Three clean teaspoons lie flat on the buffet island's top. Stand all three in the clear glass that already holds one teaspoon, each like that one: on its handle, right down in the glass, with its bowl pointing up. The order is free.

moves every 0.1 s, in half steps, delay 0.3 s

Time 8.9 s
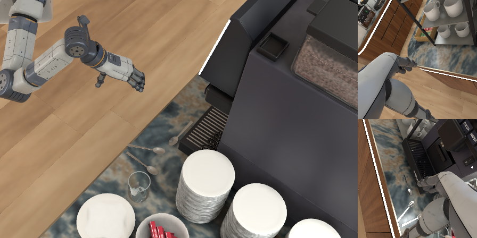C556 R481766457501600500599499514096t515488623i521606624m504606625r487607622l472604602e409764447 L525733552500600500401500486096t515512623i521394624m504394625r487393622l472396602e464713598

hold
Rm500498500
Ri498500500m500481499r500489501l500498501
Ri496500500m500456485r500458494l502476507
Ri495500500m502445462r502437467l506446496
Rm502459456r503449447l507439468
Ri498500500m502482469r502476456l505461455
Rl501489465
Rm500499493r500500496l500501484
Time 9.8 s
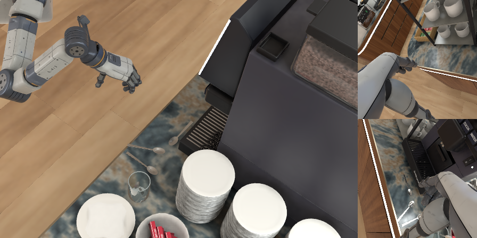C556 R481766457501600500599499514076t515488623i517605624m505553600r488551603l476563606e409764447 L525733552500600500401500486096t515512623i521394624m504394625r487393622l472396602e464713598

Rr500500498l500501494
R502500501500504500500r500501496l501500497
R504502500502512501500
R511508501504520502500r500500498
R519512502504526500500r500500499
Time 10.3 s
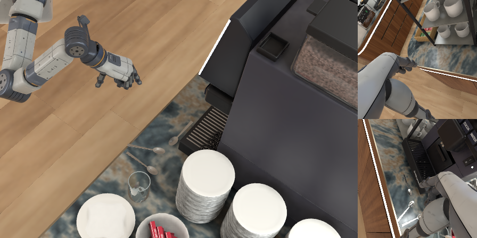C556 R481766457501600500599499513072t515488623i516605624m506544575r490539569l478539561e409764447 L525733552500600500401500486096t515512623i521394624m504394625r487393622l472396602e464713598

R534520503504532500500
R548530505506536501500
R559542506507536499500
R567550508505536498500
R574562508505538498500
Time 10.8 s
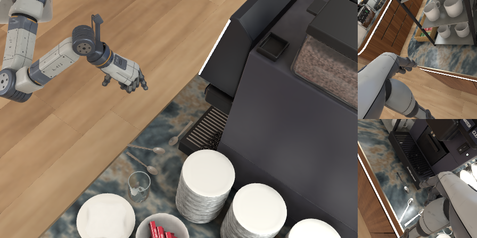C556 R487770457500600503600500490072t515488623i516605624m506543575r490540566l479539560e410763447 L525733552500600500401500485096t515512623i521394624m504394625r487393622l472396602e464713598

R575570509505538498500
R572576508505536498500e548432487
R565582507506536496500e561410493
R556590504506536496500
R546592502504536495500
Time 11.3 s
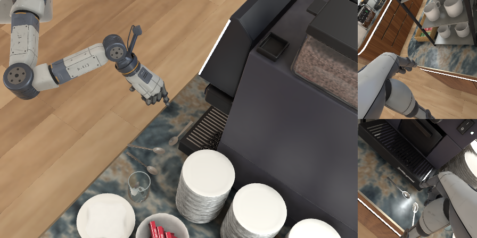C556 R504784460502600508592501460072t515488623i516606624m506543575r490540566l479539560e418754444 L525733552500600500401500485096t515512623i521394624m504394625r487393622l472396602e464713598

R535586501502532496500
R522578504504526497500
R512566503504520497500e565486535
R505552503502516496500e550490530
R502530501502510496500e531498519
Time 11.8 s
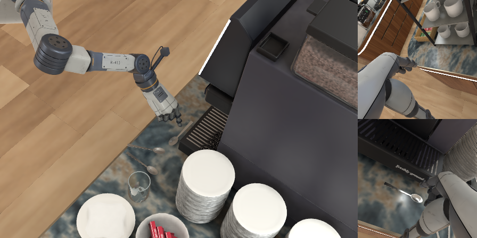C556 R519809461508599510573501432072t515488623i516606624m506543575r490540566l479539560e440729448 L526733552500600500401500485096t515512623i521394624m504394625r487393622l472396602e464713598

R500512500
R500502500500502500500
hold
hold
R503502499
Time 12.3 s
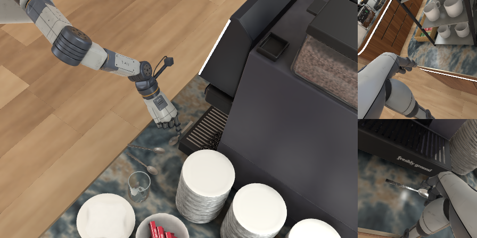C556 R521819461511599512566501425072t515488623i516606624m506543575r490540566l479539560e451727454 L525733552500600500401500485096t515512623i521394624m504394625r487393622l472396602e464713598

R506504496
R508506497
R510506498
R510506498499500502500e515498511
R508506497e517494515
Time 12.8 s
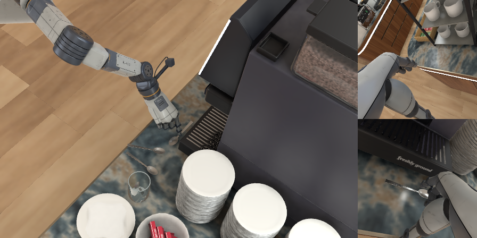C556 R522820461511599511566501425072t515488623i516606624m506543575r490540566l479539560e452727455 L525733552500600500401500485096t515512623i521394624m504394625r487393622l472396602e464713598

R505508498e517494515
R503510499e513498510
R500512500
R500512500
R500512500
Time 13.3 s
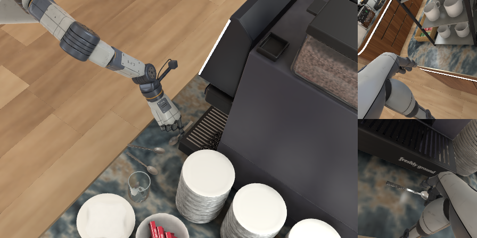C556 R524821461510599511566502425072t515488623i516606624m506543575r490540566l479539560e456727458 L525733552500600500401500486096t515512623i521394624m504394625r487393622l472396602e464713598

R500512500e511500510
R500512500e518494518
R500512500e524490525
R500512500e525488527
R500498500e493504492
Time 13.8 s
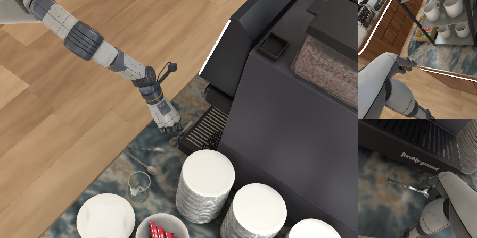C556 R524825461510599511566502425072t515488623i516606624m506543575r490540566l479539560e458727459 L525733552500600500401500485096t515512623i521394624m504394625r487393622l472396602e464713598

R498498499e483510481
Re493504492
hold
hold
hold
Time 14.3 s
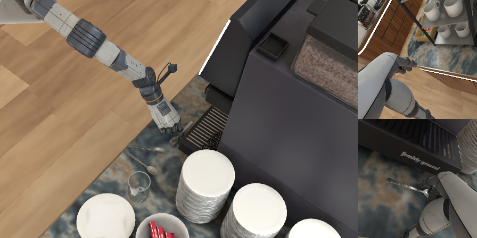C556 R524825460511599511566501425072t515488623i516606624m506543575r490540566l479539560e460727461 L526733552500600500401500485096t515512623i521394624m504394625r487393622l472396602e464713598

R494502504i499499500
R489500510
R483500516
R478502518
R475500519
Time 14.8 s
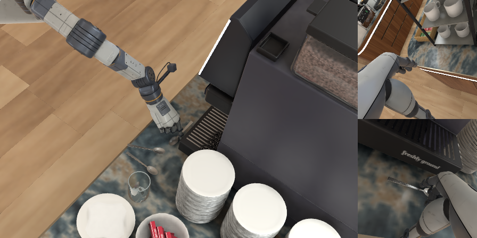C556 R523825461510599511566501425072t515488623i515607623m506543575r490540566l479539560e460727461 L525733552500600500401500485096t515512623i521394624m504394625r487393622l472396602e464713598

R474500521i500498501
R477500520
R478502518
R482502514
R489500510i501499500
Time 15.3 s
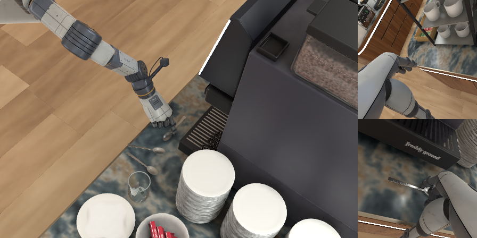C556 R517825466511599511566501425072t515488623i515606623m506543575r490540566l479539560e457726459 L525733552500600500401500485096t515512623i521394624m504394625r487393622l472396602e464713598

R493500506
hold
hold
hold
R503490499t500511501i499488501
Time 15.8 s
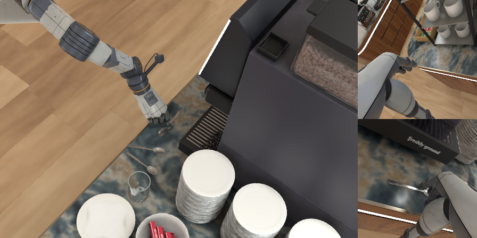C556 R513825469511599511566501425071t515488623i516603625m506543575r490540566l479539560e456726458 L525733552500600500401500485096t515512623i521394624m504394625r487393622l472396602e464713598

R504476497
R501456494t500513501i500490500
R495444491t500510497i500492491e468466487
R495460496t500512490i500491486
Rt501513483i501490483
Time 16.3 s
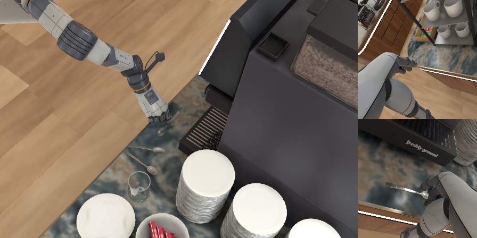C556 R514823469510599511566501425057t515496624i515592626m506543575r490540566l479539560e455725457 L526733552500600500401500485096t515512623i521394624m504394625r487393622l472396602e464713598

Ri501491489
Rt501510491i501495495
Rt499504500i500497499m500500499r500500499l500500499
Rt500503499i500497500r500501500
R502496492t500503498i501496499
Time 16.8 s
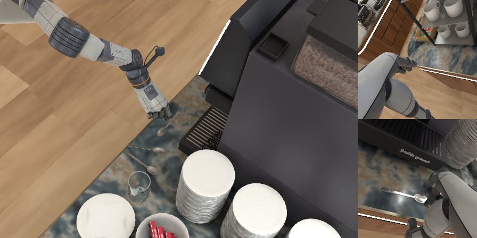C556 R513815468510599511566502425031t516515610i516577609m506543575r490540566l479539560e450720455 L526733552500600500401500485096t515512623i521394624m504394625r487393622l472396602e464713598

R501490479498500499500t501510496i502490497m500500497r500501498l500500498e480506486
R501484465497498496500t500500499i500499500m500500501r500499500l500500501e464514474
R499482455495498496500t500504499i500495499m500500499r500500499l500500499e455520470
R500484449495496497500t500497501i499505502m500500502r500500501l500500501e450526470
R496490452496494498500t500498501e442540468
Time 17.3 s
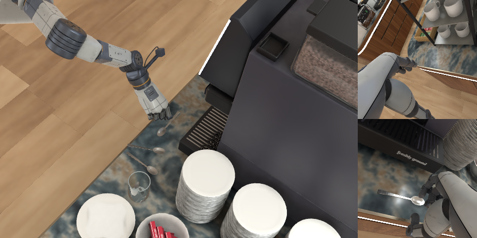C556 R513814465511599510566501425016t517525605i518568606m506544572r490541565l479539558e448721454 L526733552500600500401500485096t515512623i521394624m504394625r487393622l472396602e464713598

R493498459498492499500r500500501e441554470
R494508471499488502500e443566475
R498516486501486503500e454572485
R501522503502484501500e465572494
R507522514503482499500
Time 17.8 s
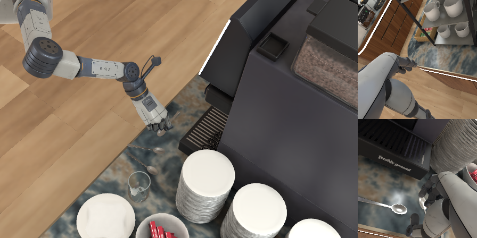C556 R512811452512599508570497429021t516522606i517572608m506543574r490540566l478539559e434730445 L525733552500600500401500486096t515512623i521394624m504394625r487393622l472396602e464713598

R509520522503482499500
R509516524503486499500
R507510519503490499500
R505504509e496524505
R503502504e498516504
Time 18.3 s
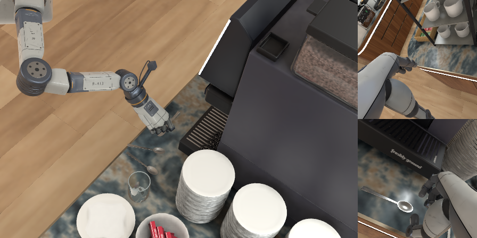C556 R513816454509599512580499440021t516522606i517572608m506543574r490540566l478539559e426748444 L525733552500600500401500485096t515512623i521394624m504394625r487393622l472396602e463713598

hold
hold
hold
R504518495
R509536491
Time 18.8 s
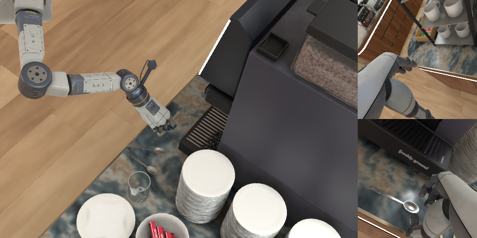C556 R514817457509599513582500443021t516522606i517572608m506543574r490540566l478539559e425753444 L525733552500600500401500485096t515512623i521394624m504394625r487393622l472396602e464713598

R511540492
R508534493
R504520495
hold
hold
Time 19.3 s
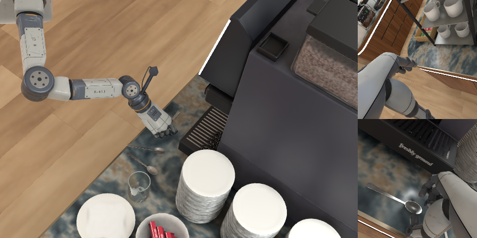C556 R516824455509599513582500443021t516522606i517572608m506543574r490540566l478539559e426759446 L526733552500600500401500485096t515512623i521394624m504394625r487393622l472396602e464713598

hold
R500502500499498502500
R502508501
R502512501500498500500
R503512499
R501510498
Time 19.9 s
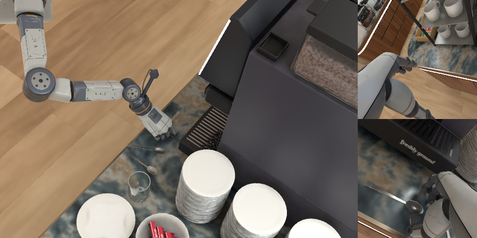C556 R516826454508599513582500443021t516522606i517572608m506543574r490540566l478539559e426762447 L525733552500600500401500485096t515512623i521394624m504394625r487393622l472396602e464713598

R500510500
R499512502
R500512500
R500512500
R500500500
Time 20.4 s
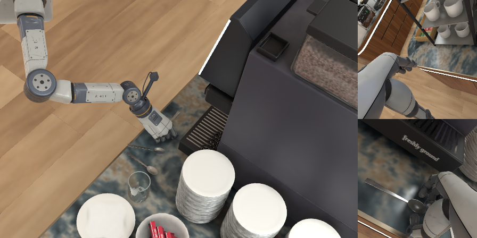C556 R516829454508599513583500444021t516522606i517572608m506543574r490540566l478539559e427764448 L525733552500600500401500485096t515512623i521394624m504394625r487393622l472396602e464713598

hold
hold
hold
hold
hold
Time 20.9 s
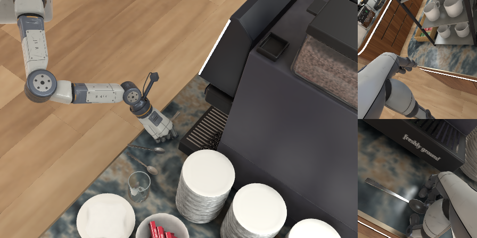C556 R517830454508599513583500444021t516522606i517572607m506543574r490540566l478539559e427765449 L526733552500600500401500485096t515512623i521394624m504394625r487393622l472396602e464713598

R498500499t501505500i501495500
hold
Ri500495500
Rt500502500i500495500
Ri500495500
R500502500t500502500i501495500
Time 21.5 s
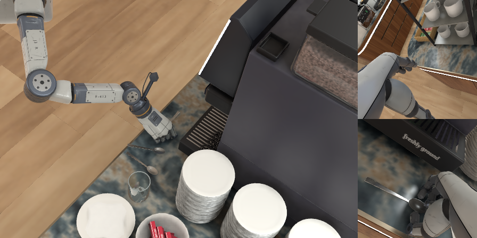C556 R516830454508599513583500444015t517526607i518568608m506543574r490540566l478539559e427765449 L525733552500600500401500485096t515512623i521394624m504394625r487393622l472396602e464713598

Rt500503500i500495500
Rt500504500i500495500
Rt500504500i500498500
R500504500t500502498i500497498
Rt501503498i501496498m500500498r500500498l501500498
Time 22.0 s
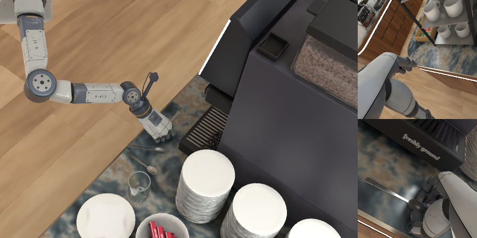C556 R516830454509599513583500444009t517529607i518562608m506543574r490540566l478539559e427765449 L525733552500600500401500485096t515512623i521394624m504394625r487393622l472396602e464713598

Rt501504498i501495498m500500497r500500497
Ri501494498m500500497l501500497
Rt500505498m500500497r500500497l500501498
Ri501493497m500500497l500501498
hold
Rt500506497i501491496m500500497r500501498l500501498
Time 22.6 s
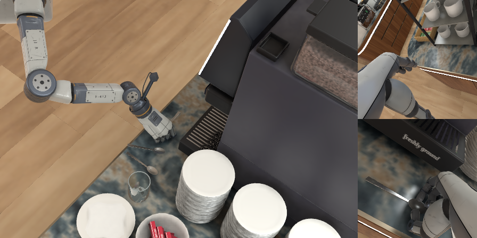C556 R516830454509599513583500444008t518530607i518562608m506543571r490540563l479539557e427765449 L525733552500600500401500485096t515512623i521394624m504394625r487393622l472396602e464713598

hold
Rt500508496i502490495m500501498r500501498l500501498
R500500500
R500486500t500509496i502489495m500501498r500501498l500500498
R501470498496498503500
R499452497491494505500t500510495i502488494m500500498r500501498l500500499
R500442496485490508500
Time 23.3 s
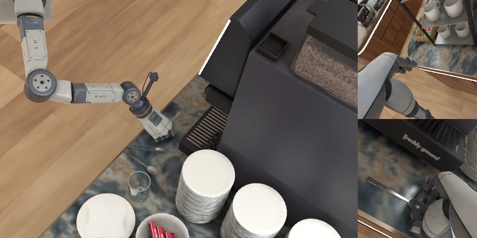C556 R516830454508599513583500444008t518530607i518562608m506544566r490541560l478541553e427765449 L525733552500600500401500485096t515512623i521394624m504394625r487393622l472396602e464713598

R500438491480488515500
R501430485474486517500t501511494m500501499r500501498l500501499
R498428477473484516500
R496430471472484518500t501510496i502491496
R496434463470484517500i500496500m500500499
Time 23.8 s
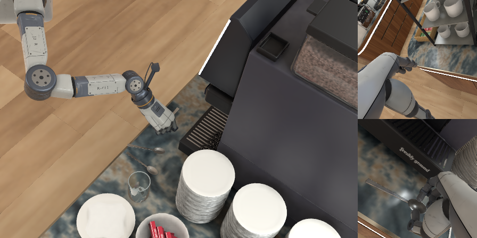C556 R516817453501600502586500449009t517530607i518562608m506544564r490542557l478541552e429757446 L525733552500600500401500485096t515512623i521394624m504394625r487393622l472396602e464713598

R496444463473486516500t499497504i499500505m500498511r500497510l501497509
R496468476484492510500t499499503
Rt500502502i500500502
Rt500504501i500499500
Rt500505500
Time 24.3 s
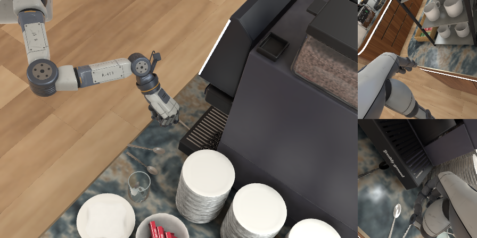C556 R514799443488596475592502461000t518539604i519551605m506544565r490542558l478541553e432751445 L525733552500600500401500485096t515512623i521394624m504394625r487393622l472396602e464713598

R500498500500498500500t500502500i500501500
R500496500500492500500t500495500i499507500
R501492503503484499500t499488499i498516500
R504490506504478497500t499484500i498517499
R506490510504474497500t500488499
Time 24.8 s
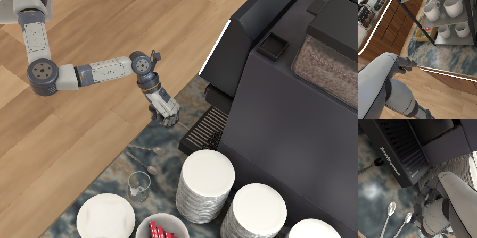C556 R514797442486595473593503462000t517541607i519552608m506543574r490540566l479539560e432750445 L525733552500600500401500485096t515512623i521394624m504394625r487393622l472396602e464713598

R509492513504468497500t500491500i499506499
R512494517505464498500
R515498520504462500500i500501500
R519504525504462500500
R522510528505462498500
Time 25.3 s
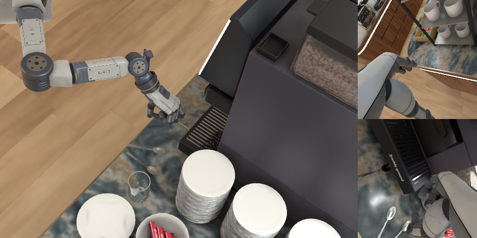C556 R515795444494596473599502484018t517524606i517571607m506543574r490540566l479539560e429742444 L525733552500600500401500485096t515512623i521394624m504394625r487393622l472396602e464713598

R523516531505462498500
R521522530504462500500
R522528533504462500500
R520534532504462500500
R521540530504462500500
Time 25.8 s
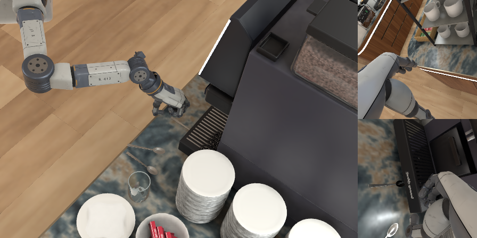C556 R520796451502597476599502516021t517522606i517572607m506543574r490540566l479539560e430746444 L525733552500600500401500485096t515512623i521394624m504394625r487393622l472396602e464713598

R519548525504462500500
R517554524504462500500
R515558520504464502500
R512560517502466501500
R508556511502470501500
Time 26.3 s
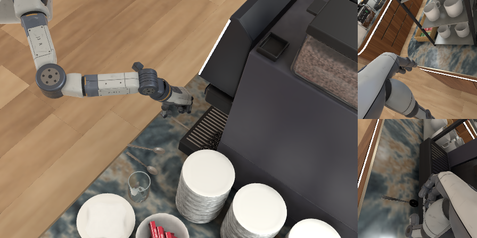C556 R527807460510598483585501553021t517522606i517572607m506543574r490540566l479539560e437760450 L525733552500600500401500485096t515512623i521394624m504394625r487393622l472396602e464713598

R504550506502474501500
R503540504502480501500
R501528503500488500500
hold
R500504500500498500500
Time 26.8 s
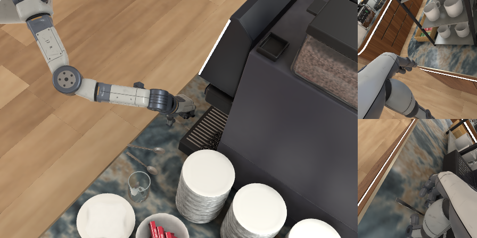C556 R530822464512599490565500576021t517522606i517572607m506543574r490540566l479539560e445769458 L525733552500600500401500485096t515512623i521394624m504394625r487393622l472396602e464713598

hold
hold
R500500500t500505500i500495500
R500506500
R500510500499500497500t500502500i500499500
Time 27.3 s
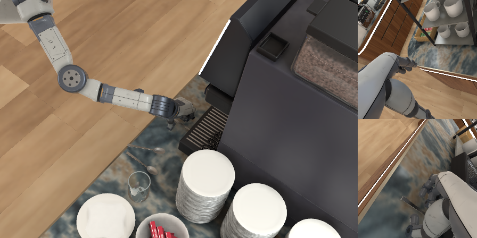C556 R530826464512599491561500579021t517522606i517572607m506543574r490540566l479539560e448770461 L525733552500600500401500485096t515512623i521394624m504394625r487393622l472396602e464713598

R500512500t500502499i500498499m500500499l500500499
R500512500t500501500i500499500m500500501l501500500
R500510500t500501499i500496499m500500499l500500499
R500510500t501500501i500499501m500500501l501500500
R500512500t501503499i501497499m500500499r500500499l500500499
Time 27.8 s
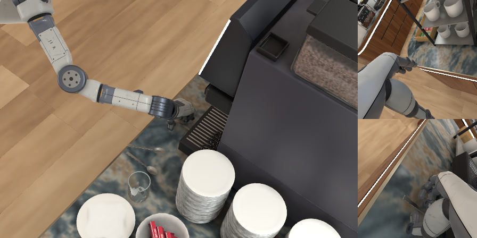C556 R530828464513599490561500580016t517526606i517569607m506543574r490540566l479539560e447771461 L525733552500600500401500485096t515512623i521394624m504394625r487393622l472396602e464713598

R500512500t500500501i500501501m500500501r500500501l500500501
R500500500
Rr500500501
Ri499502501
hold
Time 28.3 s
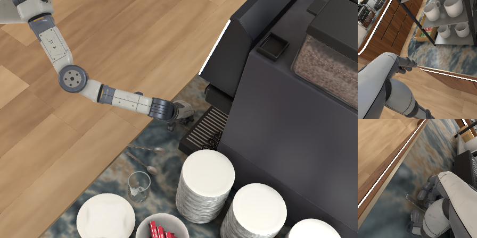C556 R530830464514599491561499579012t517528606i518565606m506543574r490540565l479539559e448772462 L525733552500600500401500485096t515512623i521394624m504394625r487393622l472396602e464713598

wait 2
Rt500505500i500496501
hold
R500502500i501495500
Ri501495500
Rt501501500i501495500
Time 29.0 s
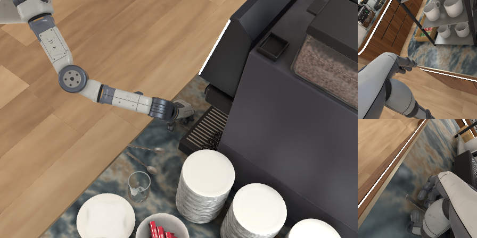C556 R530830464513599491561499580012t517528607i517566608m506543575r490540566l479539560e448772462 L525733552500600500401500485096t515512623i521394624m504394625r487393622l472396602e464713598

Rt500501499i500495500
Rt500503499i500495500
Rt500503500i500495501
Rt500503500i500496500
Rt500503500i500495500
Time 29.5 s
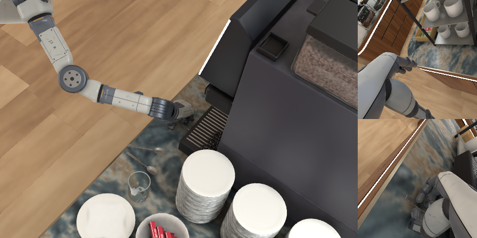C556 R530830465513599491561500579003t517533606i518558608m506543575r490540566l479539560e448772462 L525733552500600500401500485096t515512623i521394624m504394625r487393622l472396602e464713598

Rt500499500i500499500
Rt500501498i500497498m500500499r500500499l500500499
Rt501504497i501495497m500500497r500500497l501500497
Rt501506497i501495497
Rm500500497r500500497l501501497
Ri501494497m500500497r500500497l501500497
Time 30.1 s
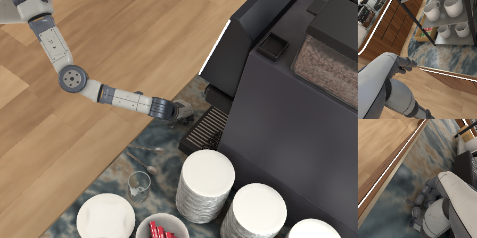C556 R530830465513599490561500579000t517534606i519555608m506543574r490540566l479539560e448772462 L525733552500600500401500485096t515512623i521394624m504394625r487393622l472396602e464713598

Rm500500497r500500497
Rm500500497r500500497l500500498
hold
R497502501t501507497m500500497r500500497l500500498
R494500504
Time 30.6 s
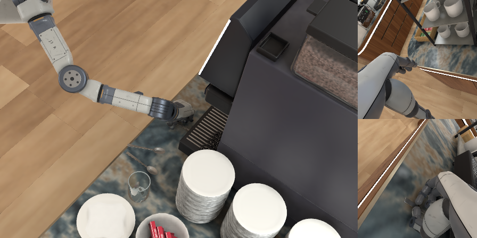C556 R530830465513599490561500580000t517535606i519554608m506543569r490540561l480539555e448772462 L525733552500600500401500485096t515512623i521394624m504394625r487393622l472396602e464713598

R486498511m500500497r500501498l500501498
R474498521
R462496528
R452498537500502500500t501505497i501495497m500501498r499501499l500501499
R448498539i501495498
R452500537m500501499r499501499l500501499
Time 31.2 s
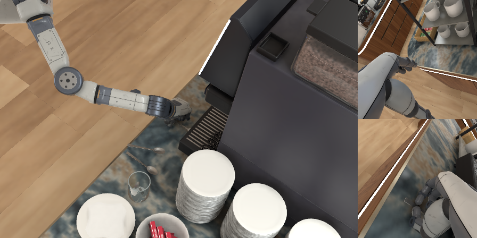C556 R528829466513599490561500580000t518535606i519555608m507543565r491540558l479540552e443772459 L525733552500600500401500485096t515512623i521394624m504394625r487393622l472396602e464713598

R462500528t500506497i501494497r500501499
R476502517i501495497m500501500
R489502510t500504498i501497498r500501499
Rt500503498m500500501r500500501l500500501
Rm500499503r500500502l500499502
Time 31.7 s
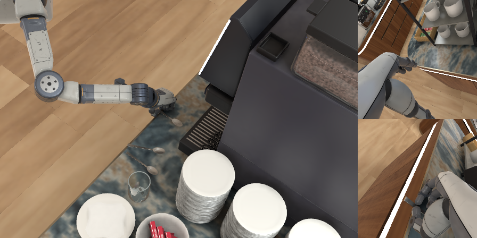C556 R514829476513599490561500579000t518535606i519554608m507544563r490542556l478542551e431769452 L525733552500600500401500485096t515512623i521394624m504394625r487393622l472396602e464713598

R500500500t500503499
Rr500500502l501499502
Rt500502499i500498499r500500501l501500500
Rt500500499i500499500m500500499r500500499l500501499
Rt500498500i500502500
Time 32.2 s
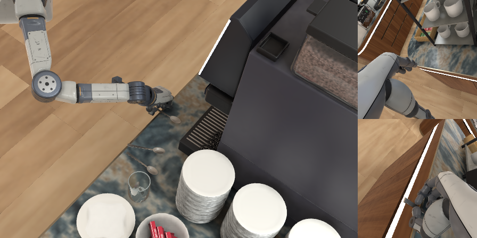C556 R513830478513599490561500579000t518535606i519554608m506544565r490542558l478541553e430768451 L525733552500600500401500485096t515512623i521394624m504394625r487393622l472396602e464713598

Rt500496500i500504500
Rt500493501i499511500m500500501r500500501l500499501
Rt499490500i498516500m500499505r500499504
Rt499491500m500500506l501498503
Rm500500506l500499502
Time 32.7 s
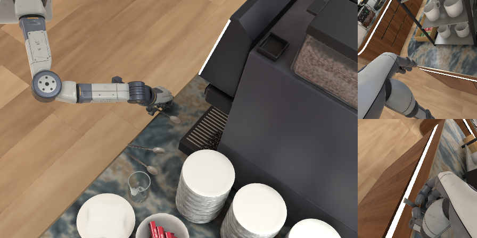C556 R513830478513599490561500579002t517533606i519556608m507544565r490542557l478542552e430768451 L525733552500600500401500485096t515512623i521394624m504394625r487393622l472396602e464713598

Ri499502500m500500505r500500502l500500502
Rr500500502l500500502
R501498498
R502496496r500500502l501500502
R504494495501500503500r500500502
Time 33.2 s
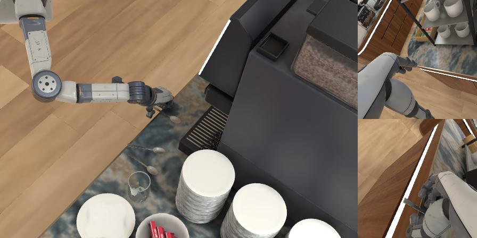C556 R513830478513599490561500579021t517522606i517572608m507544571r490541561l478540555e430768451 L525733552500600500401500485096t515512623i521394624m504394625r487393622l472396602e464713598

R511494492l500500502
R519492487503500504500r500500502l500500502
R527492480503498504500r500499501
R535492472505498504500r500499501
R542494467504500506500l501499501
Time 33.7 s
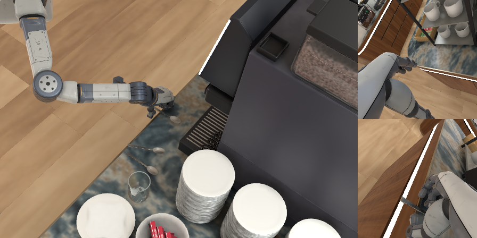C556 R514828477512599490561500579021t517522606i517572608m506543574r490541565l479540558e431768452 L525733552500600500401500485096t515512623i521394624m504394625r487393622l472396602e464713598

R544496468504500506500
R538500472505500504500
R528500478503500504500
R515502487
R507502494
